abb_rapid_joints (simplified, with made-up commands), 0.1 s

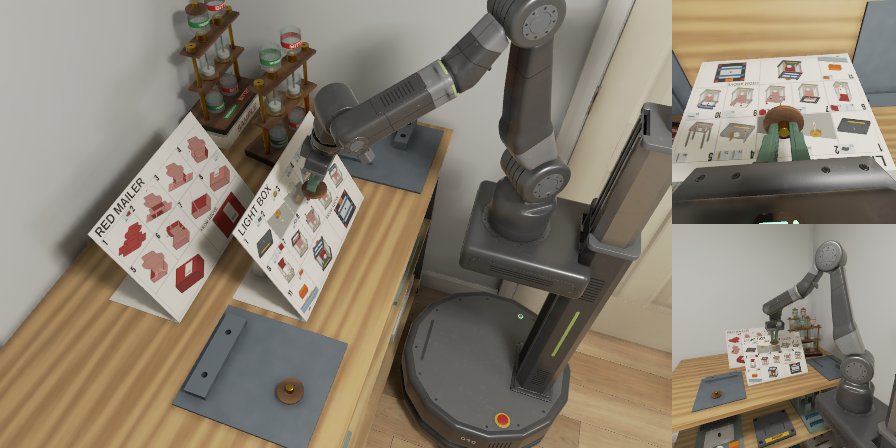R joints -37 25 90 -10 54 40, 513 218 264, 25 1 -97, -2 100 0, 14. Torso joints 534. Base. Camera 162 1042 1165, 22 -61 -76, -94 -34 0
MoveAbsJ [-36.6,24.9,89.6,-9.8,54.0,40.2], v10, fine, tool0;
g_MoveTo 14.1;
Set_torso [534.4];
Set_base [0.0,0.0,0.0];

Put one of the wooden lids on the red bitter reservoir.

MoveAbsJ [-29.1,24.2,86.7,-7.8,56.7,31.8], v400, fine, tool0;
g_MoveTo 0.2;
